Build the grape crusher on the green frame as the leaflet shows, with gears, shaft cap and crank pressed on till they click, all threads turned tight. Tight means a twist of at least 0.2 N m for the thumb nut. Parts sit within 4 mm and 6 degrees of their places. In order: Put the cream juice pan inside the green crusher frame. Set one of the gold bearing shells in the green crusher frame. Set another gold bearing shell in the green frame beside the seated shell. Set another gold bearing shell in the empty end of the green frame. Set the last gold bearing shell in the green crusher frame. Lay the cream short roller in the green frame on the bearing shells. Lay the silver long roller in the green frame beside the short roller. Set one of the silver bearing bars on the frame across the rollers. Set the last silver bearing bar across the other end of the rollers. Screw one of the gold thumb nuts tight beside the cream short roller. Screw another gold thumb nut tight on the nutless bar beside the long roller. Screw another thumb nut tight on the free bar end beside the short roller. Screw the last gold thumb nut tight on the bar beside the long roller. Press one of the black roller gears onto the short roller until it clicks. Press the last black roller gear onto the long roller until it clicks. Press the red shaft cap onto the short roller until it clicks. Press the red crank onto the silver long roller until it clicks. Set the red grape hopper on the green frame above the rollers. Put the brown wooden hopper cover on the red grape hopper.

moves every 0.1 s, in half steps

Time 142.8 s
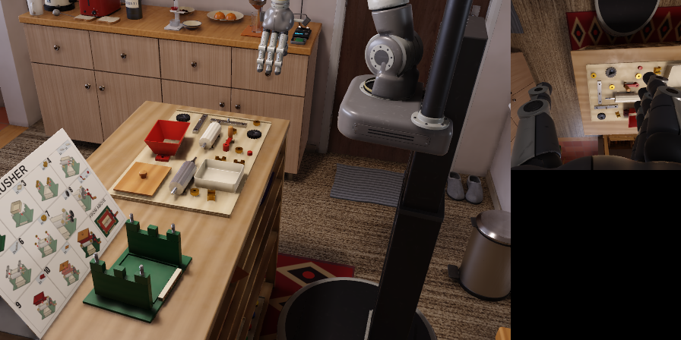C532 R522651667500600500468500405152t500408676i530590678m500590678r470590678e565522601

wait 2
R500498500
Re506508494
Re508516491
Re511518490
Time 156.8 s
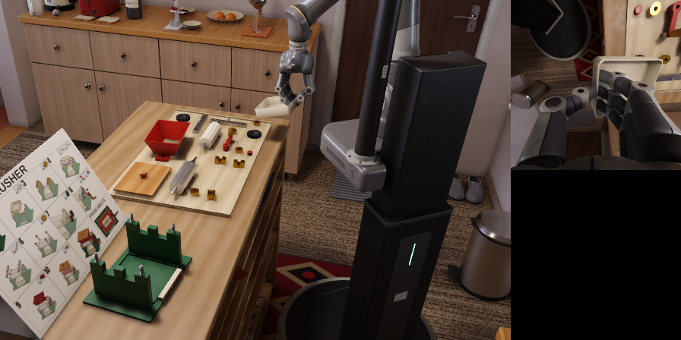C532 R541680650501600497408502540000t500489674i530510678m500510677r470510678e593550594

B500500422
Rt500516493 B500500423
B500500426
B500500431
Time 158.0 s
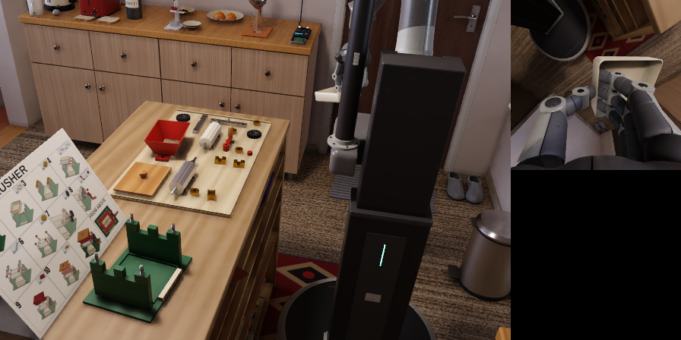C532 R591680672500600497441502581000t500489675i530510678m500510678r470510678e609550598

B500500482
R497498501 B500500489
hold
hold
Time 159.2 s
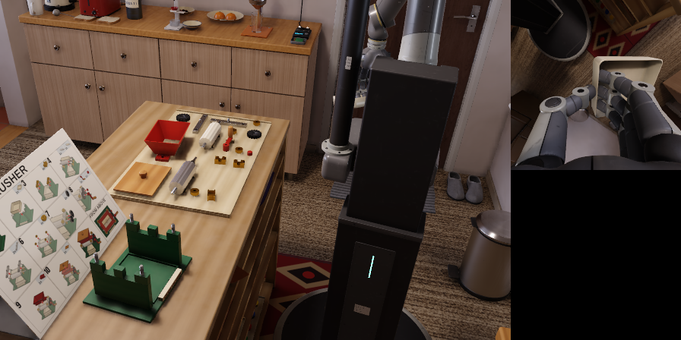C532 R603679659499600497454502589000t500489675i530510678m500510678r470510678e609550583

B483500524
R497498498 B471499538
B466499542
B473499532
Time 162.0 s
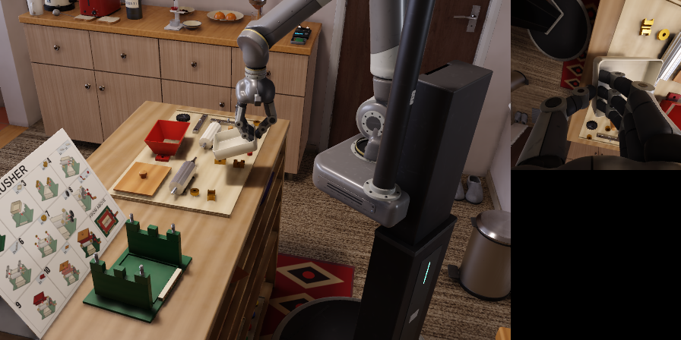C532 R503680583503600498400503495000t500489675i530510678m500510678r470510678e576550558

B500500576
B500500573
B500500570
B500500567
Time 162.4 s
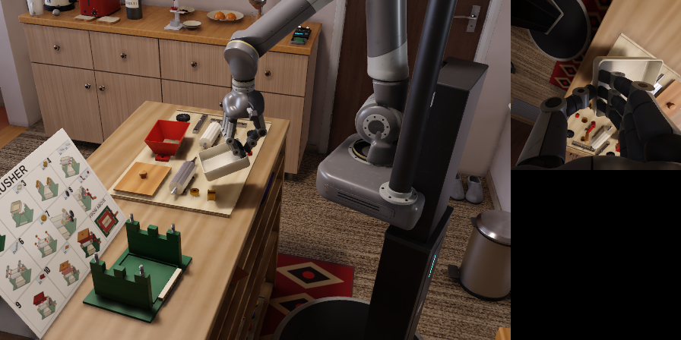C532 R496680563503600499403503475000t500489675i530510678m500510678r470510678e572550552

R501498503 B500500563
B500500557
B500500552
B500500546
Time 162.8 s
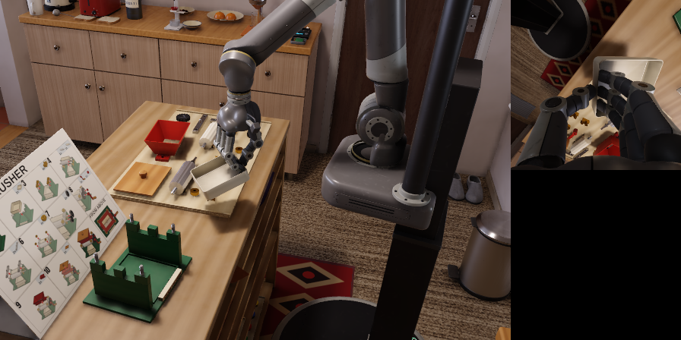C532 R494680543503600499410503457000t500489675i530510678m500510678r470510678e571550547

B500500541
B500500535
B500500529
B500500522
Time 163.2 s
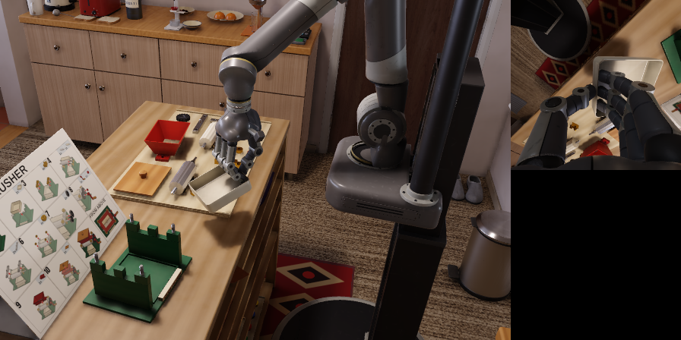C532 R494680532503600500415503448000t500489675i530510678m500510678r470510678e570550544

B500500515
R501500503 B500500509
hold
hold
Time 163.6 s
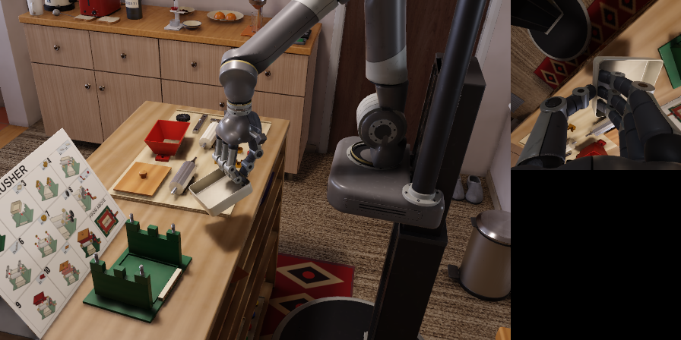C532 R495680530503600500416502446000t500489675i530510678m500510678r470510678e570550543

hold
B503500500
B514500500
B528500500
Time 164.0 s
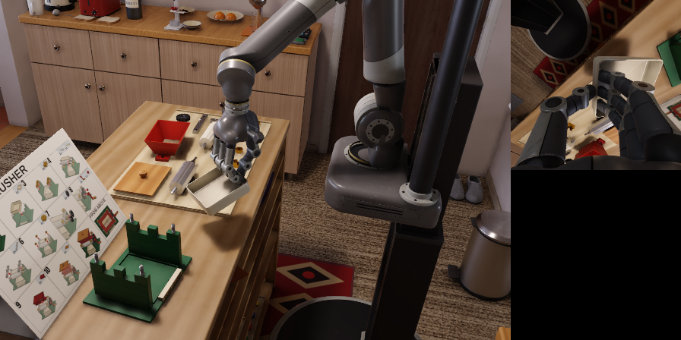C532 R491679530503600500416502446000t500489675i530510678m500510678r470510678e568550544

B537500500
B535500500
B523500500
hold
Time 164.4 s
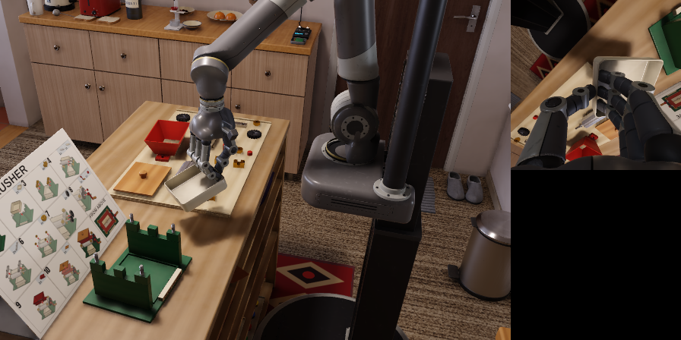C532 R478680534504600500416503446000t500489675i530510678m500510678r470510678e554550547

hold
hold
hold
hold
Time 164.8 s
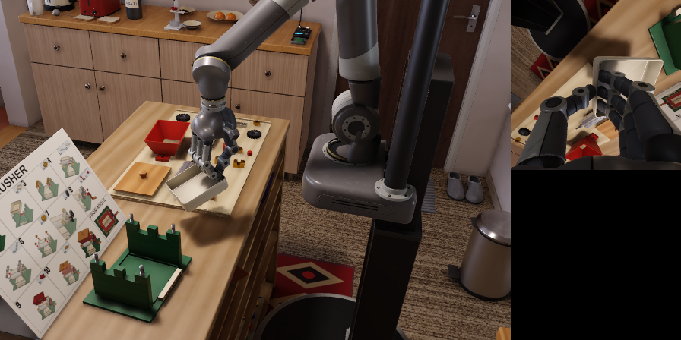C532 R479680534503600500416502446000t500489675i530510678m500510678r470510678e554550547

hold
hold
hold
R484488484500488500500
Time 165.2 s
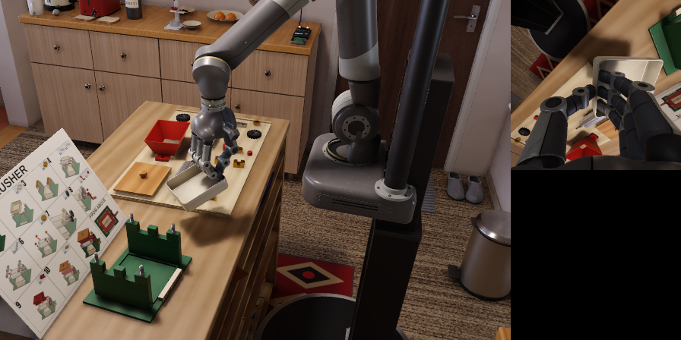C532 R478679533503600500417503445000t500489675i530510678m500510678r470510678e554550547

R468474467498474499500
R454468452498458499500
R445466444498446499500
R444470441497442498500
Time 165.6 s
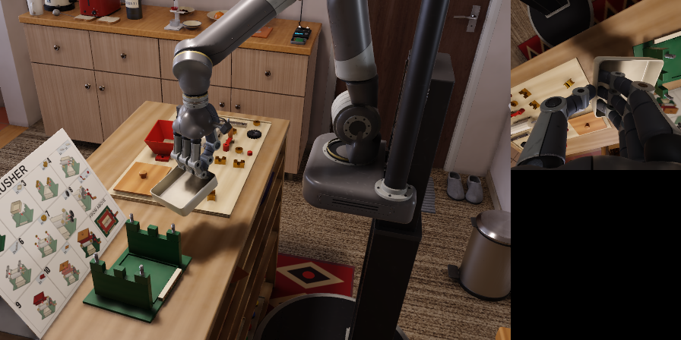C532 R470673524504600500436503423000t500489675i530510678m500510678r470510678e547552547

R445474444497442498500
R447478448496442500500
R451482450496442500500
R453484449494442499500
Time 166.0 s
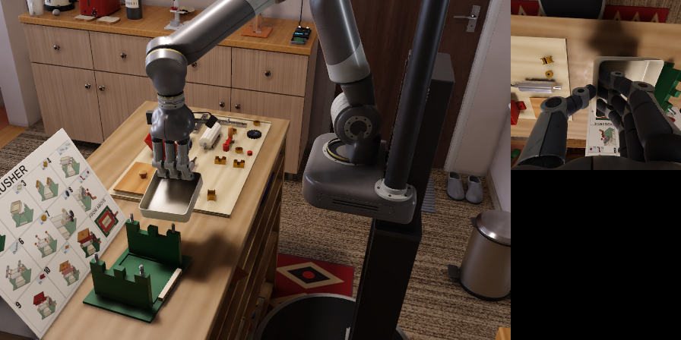C532 R457668510506600500482501402000t500489675i530510678m500510678r470510678e535555546

R452486451494442499500
R453488454496442500500
R454490452496442500500
R454492452494442499500
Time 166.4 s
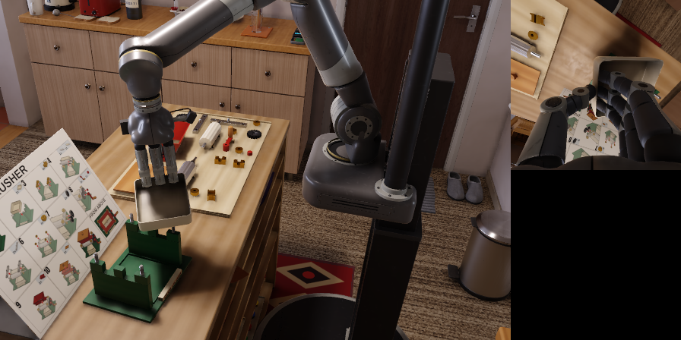C532 R446665499508600500528497404000t500489675i530510678m500510678r470510678e523561545

R452496451494442499500
R451498450493442500500
R450500447493442500500
R448508446494442499500
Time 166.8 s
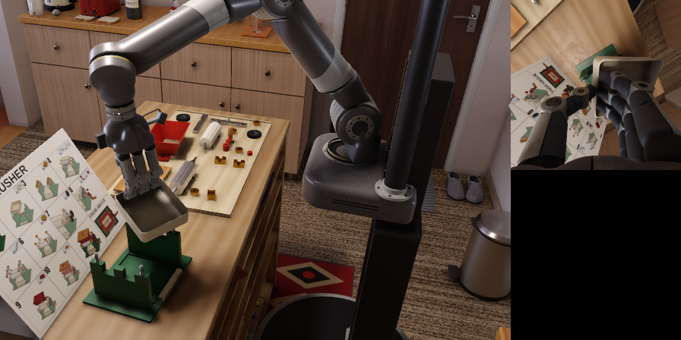C532 R437665489509600499563493422000t500489675i530510678m500510678r470510678e510570542

R446516445494442499500
R447532448493444500500
R454546452493448500500
R470548468495460501500
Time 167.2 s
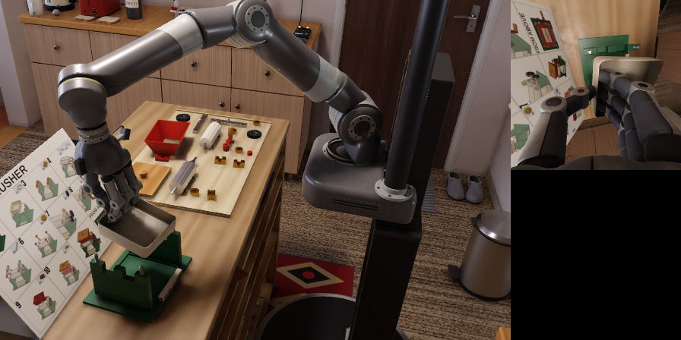C532 R425674476512599499591489460000t500489675i530510678m500510678r470509678e496584535

R486542485496474500500
R498522496497488501500
hold
hold
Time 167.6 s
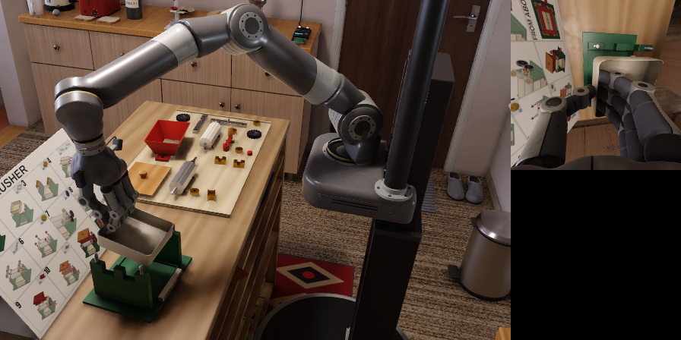C532 R424678475511599499594489468000t500489675i530510678m500510678r470510678e493588534

hold
hold
R496498502498500492500
R494498503495500485500
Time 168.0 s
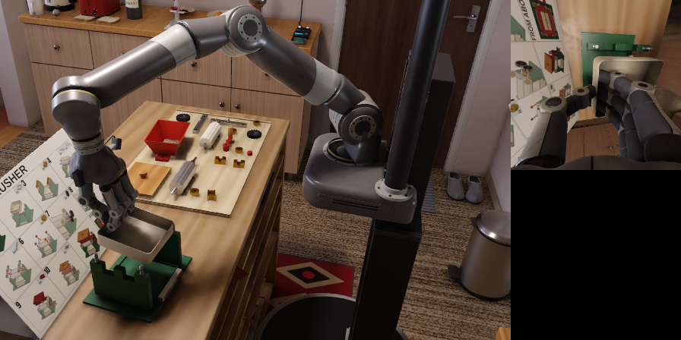C532 R424678475515599498593485468000t500489675i530510678m500510678r470510678e492589534

R491502504493500484500
R494500503494500487500
R497498501498500492500
R500500500499500497500
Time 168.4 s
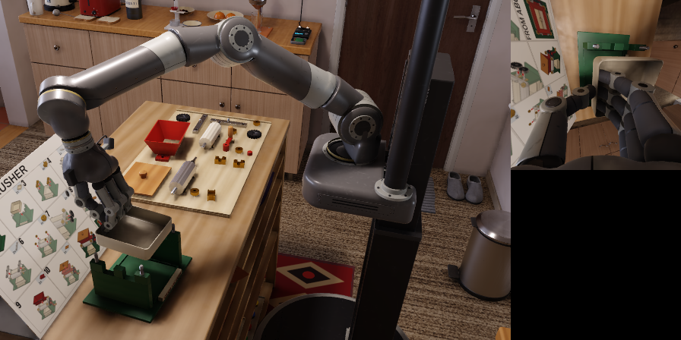C532 R422678475523597495592477468000t500489675i530510678m500510678r470510678e488595533

R500500500
hold
hold
hold
R500524500499500497500
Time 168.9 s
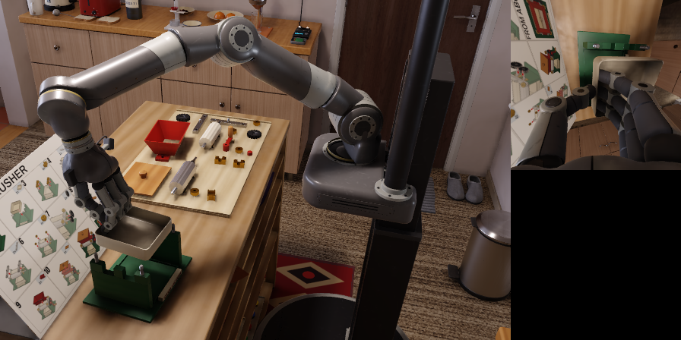C532 R422678475522597495592477468000t500489675i530510678m500510678r470510678e488595533

R500552500
R499578502t500514494i500488495m500488495r500487494
R500588500
R502590501
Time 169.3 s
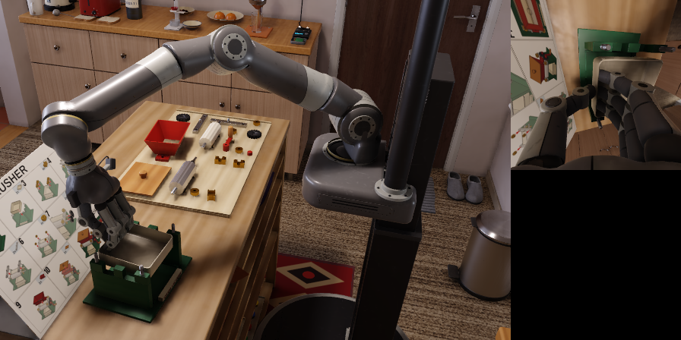C532 R422691475524597495592476468000t500489675i530510678m500510678r470509678e484601533

R500580500498500499500
R500558500
R502538501500500500500
R502526501
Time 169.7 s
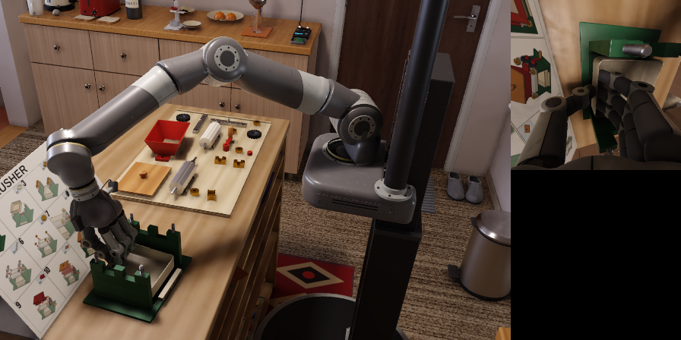C532 R422708475524597495592475468000t500489675i530510678m500509678r470509678e481607533

R500520500
R500512500
hold
hold
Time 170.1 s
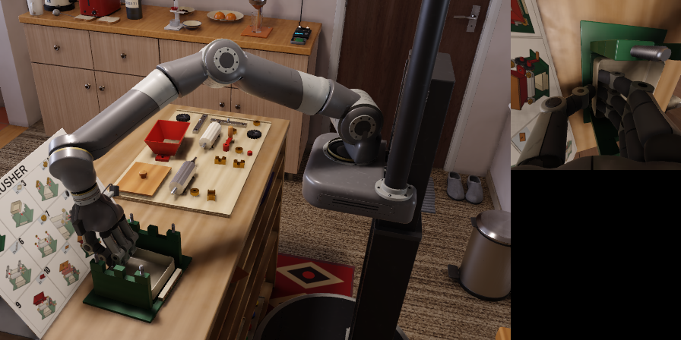C532 R422710475524597494592476469000t500489675i530509678m500509678r470509677e481608533

Rt500507497i500494497m500494497r500494497
Rt500499500i500499500m500499500r500499500
Rt500498500i500502500m500501500r500501500
Rt500497500i500503500m500503500r500503500
Rt500497500i500504500m500504500r500504500
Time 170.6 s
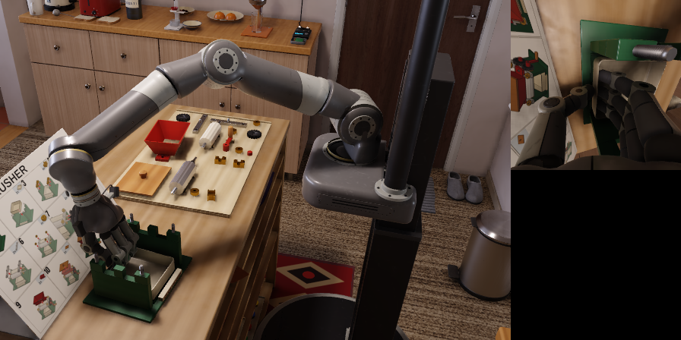C532 R422711475524597494592475468003t500486675i530512678m500512678r470511678e481608533

Rt500496500i500504500m500505500r500505500
Rt500496500i500504500
hold
hold
Rm500501500r500501500
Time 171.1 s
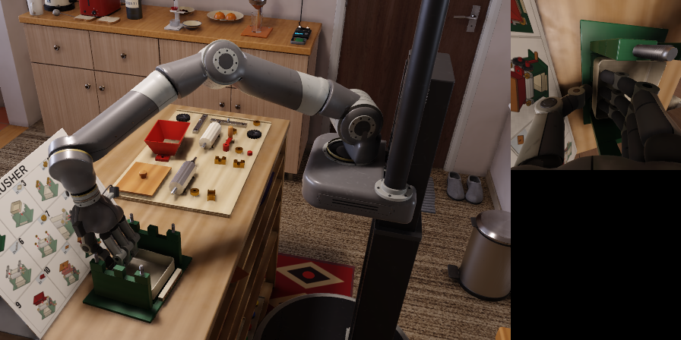C532 R422711475524597494592475468011t500481676i530516678m500516678r470516678e481608533

hold
hold
R494474503
R486444504
R481420505
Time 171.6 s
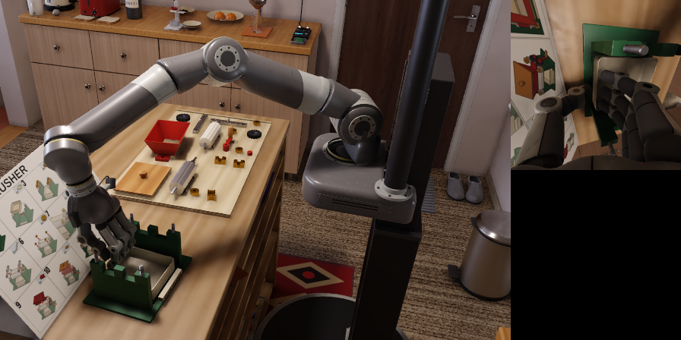C532 R421705475524597494592475468012t500481676i530516678m500516678r470516678e482607533

R481410505
R491426507
R505452508
R508478507
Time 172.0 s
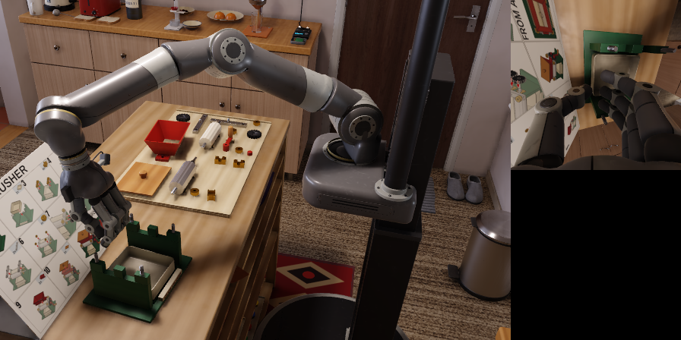C532 R419688477524597494592475468012t500481676i530516678m500516678r470516678e484601532

R502492504
hold
hold
Ri500501501r500501501
Rt500489505i500515504m500511504r500515504
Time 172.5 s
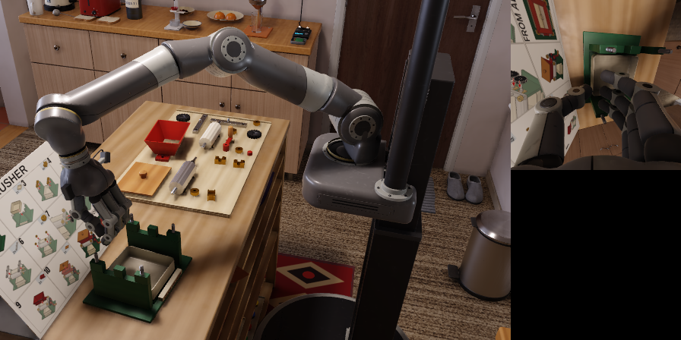C532 R419688477524597494592475468012t500481676i530516678m500516678r470516678e484601532

Rt500469508i500548506m500534507r500548506
Rt500441504i500580494m500557503r500580495
Rt500441498i500582481m500560496r500579483
Rt500452492i500552481m500542493r500553480
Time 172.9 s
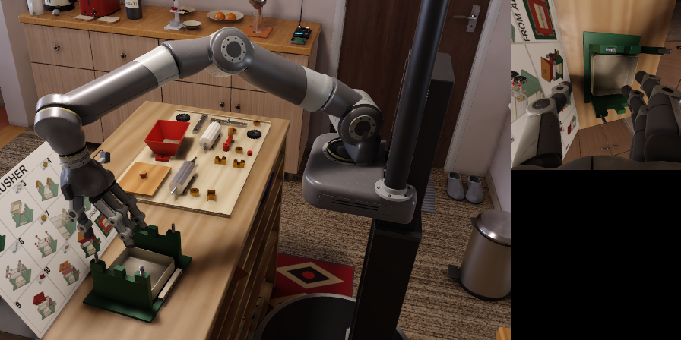C532 R419688477524597494592475468113t500433683i530592678m500569684r470591678e484601532

Rr500525486
Ri500515489r500516489
Rt500495498i500512490r500512490
R502500504t500502499m500497500
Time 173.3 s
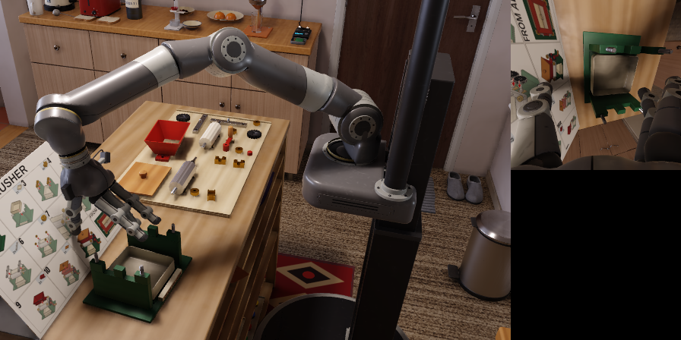C532 R419688477524597494592475468152t500408676i530619662m500590678r470619662e484601532

R511496521502504501500t500511500m500488500
R519490542502508501500t500511500
R527486556502510501500t500510499m500490499
R531486562502512501500t500508499m500490499
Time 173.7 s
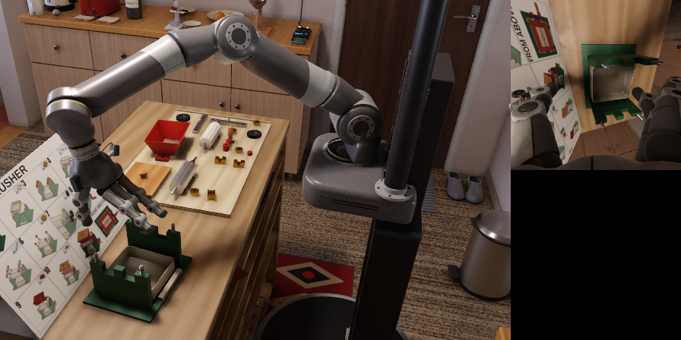C532 R423687485523597494590477463134t500419676i530620661m500577678r470625657e488593539

R531488562503514502500t500507500m500489500
R531490562503514502500t500507500m500488500
R529490561503514502500t500507500m500488500
R529492561504514500500t500507500m500488500
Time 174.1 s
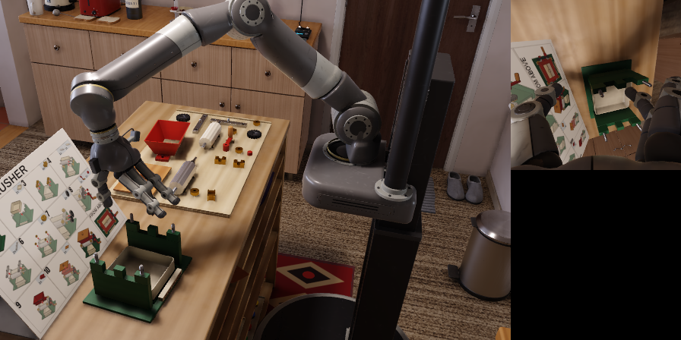C532 R429685497520598494587479455115t500427676i530619662m500565678r470625657e496582549

R532492561503516499500t500508499m500488500
R531492562502518501500t500508499m500488500
R531494562503518502500t500509500m500488500
R529496561504518500500t500509500m500488500
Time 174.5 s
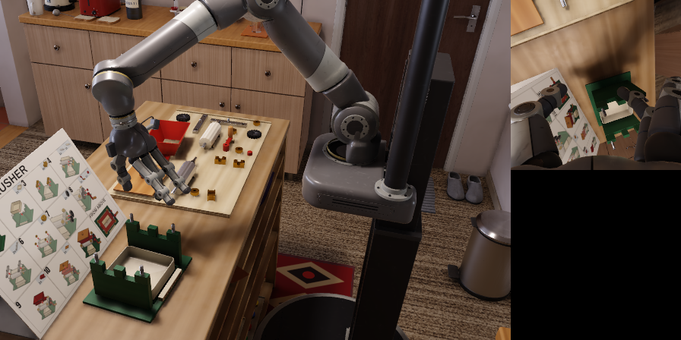C532 R436683513518598494579482442088t500437676i530619662m500548678r470625657e505574556

R529496561504518500500t500510500m500488500
R529494561503518502500t500510500m500488500
R531496562503518502500t500510500m500488500
R531498562503518502500t500511500m500488500
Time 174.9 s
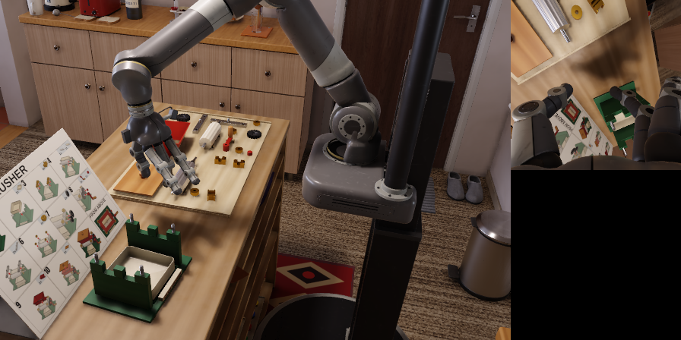C532 R442682527515599494570485431063t500447676i530619662m500534678r470625657e514567560

R531498562503520502500t500512500m500495500
R531498562503520502500t500512500m500496500
R531500562503520502500t500512500m500498500
R529500561503520502500t500512500
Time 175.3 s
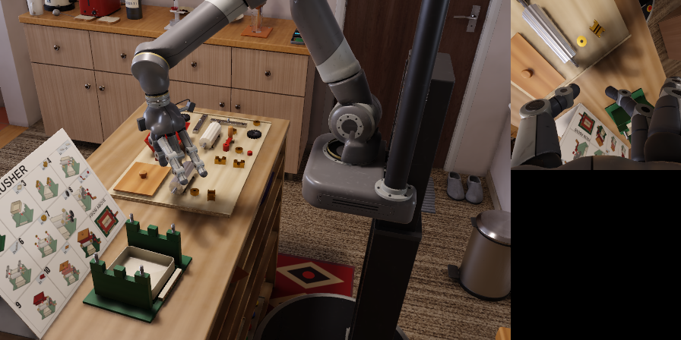C532 R449682541512599494559488420043t500461676i530619662m500527678r470625657e523562563

R529500561502520501500t500508500
R531502562502520501500t500505499i500504496m500491498r500498502
R532504561502520501500t500503500i500505495m500499500r500500501
R529504561503520502500t500505499i500505496m500494499r500499501
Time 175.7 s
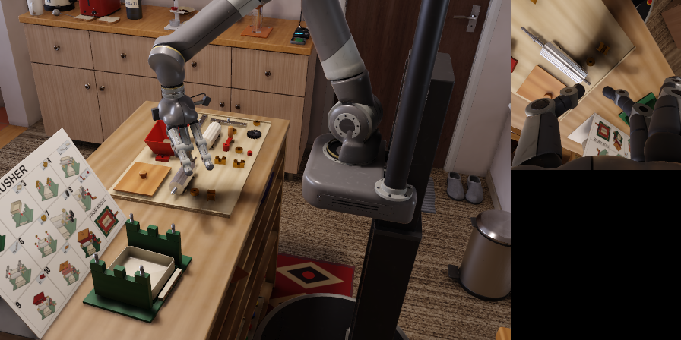C532 R455682555510599493546490412030t500468676i530619662m500522677r470624657e530559565

R529504561503520502500t500512497i500502498m500487495r500495505
R531506562502520501500t500503500i500505496m500503500r500501499
R531508562502520501500i500505496m500508502r500503497
R529508561502518501500i500505496
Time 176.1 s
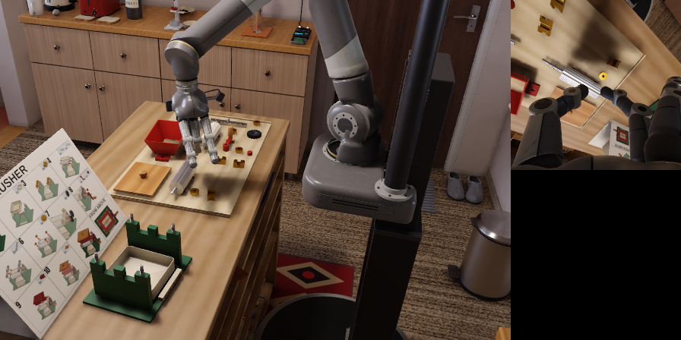C532 R461684569507600494531492405024t500474675i530621660m500521677r470623658e536557566

R530510559502518504500t500498501i500503497
R530512559501518503500
R530514559502518501500i500502498
R530518559502518501500i500504496
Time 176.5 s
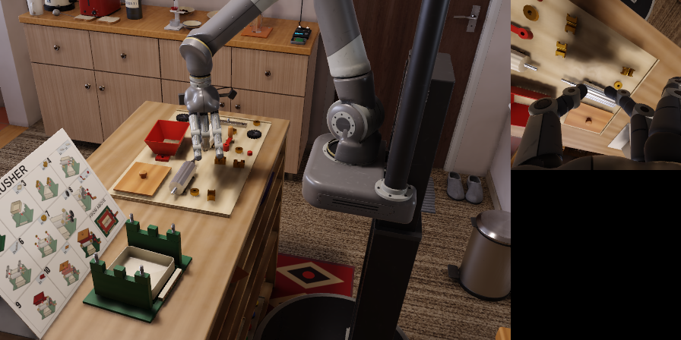C532 R468687582505600493518493402030t500473676i530622660m500525678r470625657e539556568

R528520558501516503500
R528524558501514503500
R527530556502514501500
R525536552502514501500
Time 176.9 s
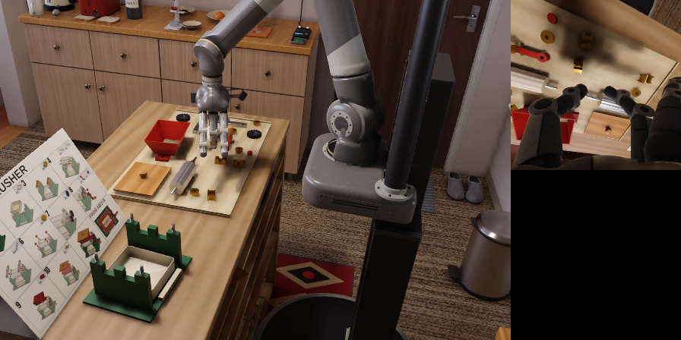C532 R473691594502600493507493401030t500473676i530622659m500526678r470625657e540557572

R520544544502514501500
R517548538501514503500
R514548524501510503500
R509544512502508501500
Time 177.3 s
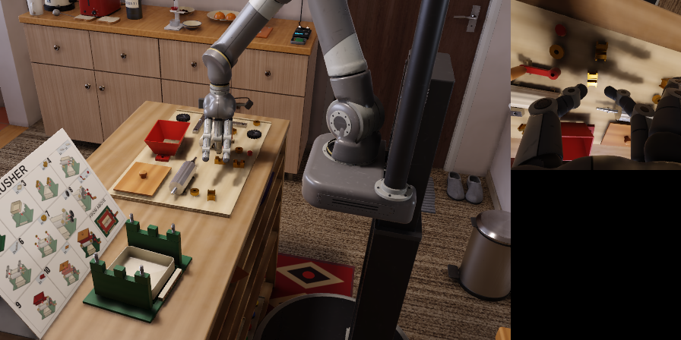C532 R477701603500600493497493400030t500473676i530622659m500526678r470625657e537560579

R502526504
hold
hold
hold
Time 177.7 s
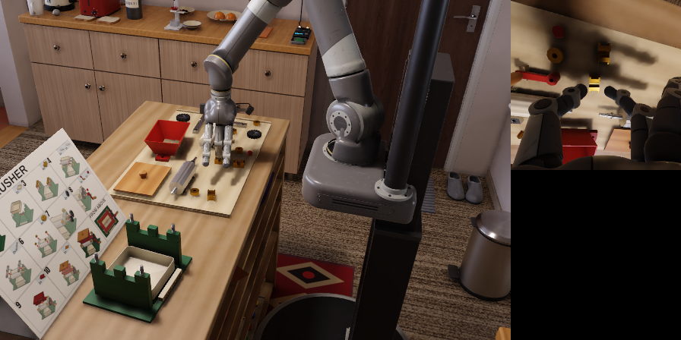C532 R478706604500600494494494400030t500473676i530622659m500526678r470625657e535561580

R500516500
R500530500
R500534500
R500528500
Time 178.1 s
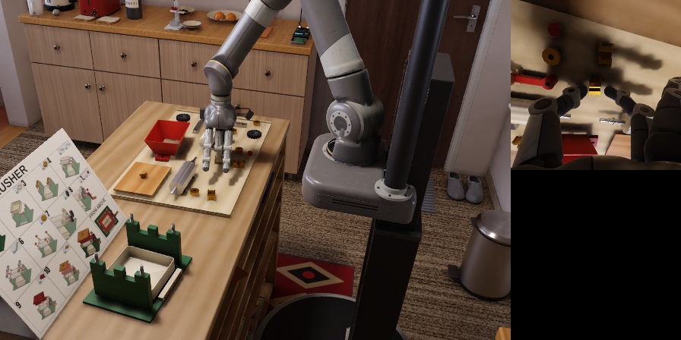C532 R478711604500600494495494400030t500473676i530622659m500526678r470625657e532564583

R500516500
hold
hold
R500502500t500505500i500503497m500495500
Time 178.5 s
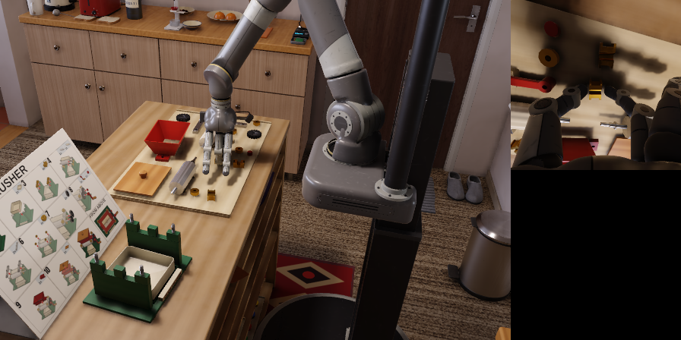C532 R478713604500600494494494400029t500473676i530622659m500526678r470625657e531564584

R500504500
Rm500495500
Rt500505500i500503497m500495500
Rt500505500m500495500
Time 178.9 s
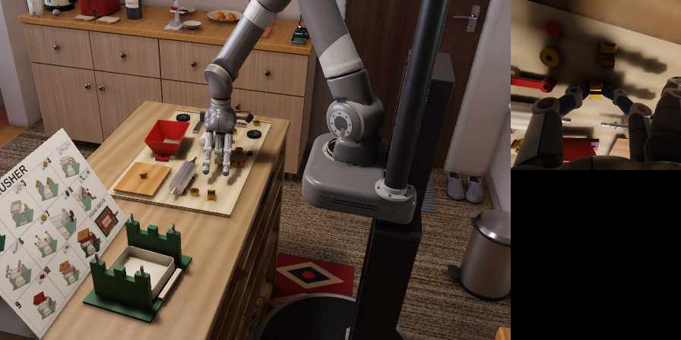C532 R478713605500600495494495400019t500477676i530621660m500520678r470625657e531564584

Rm500495500
Rt500503499m500494498r500499501
Rt500511496i500501499m500482492r500494505
R500500496t500518492i500497503m500472486r500493506
R502496497t500520491i500493505m500470485r500492506
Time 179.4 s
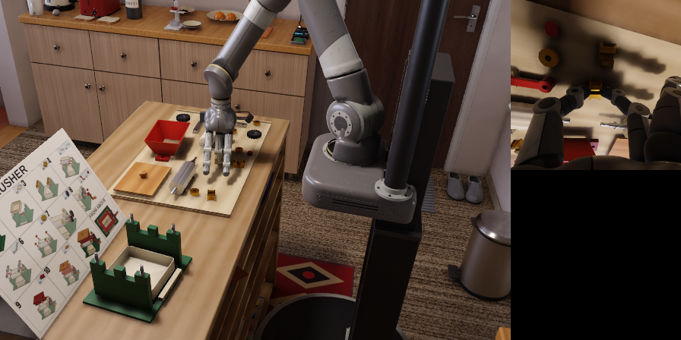C532 R478713604500600494494494400014t500479675i530618663m500516677r470619662e531564584

R500488500t500521491i500492506r500492506
R500482500i500492506r500492506
R500480500t500520492i500492505r500492505
R500482500i500494504r500492505
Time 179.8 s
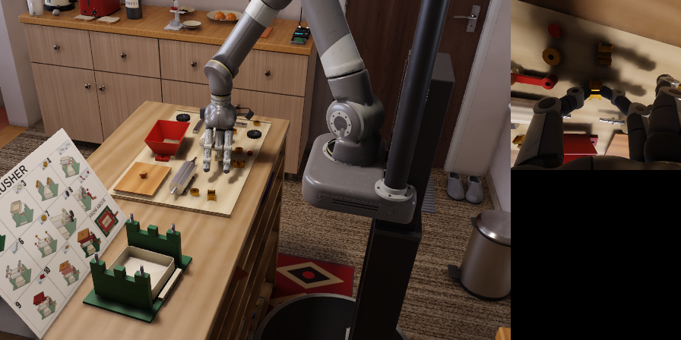C532 R478709604500600494495494400013t500480675i530607670m500517677r470609669e533563582

R500488500r500492505
Ri500496502r500492505
Ri500497502r500492505
hold
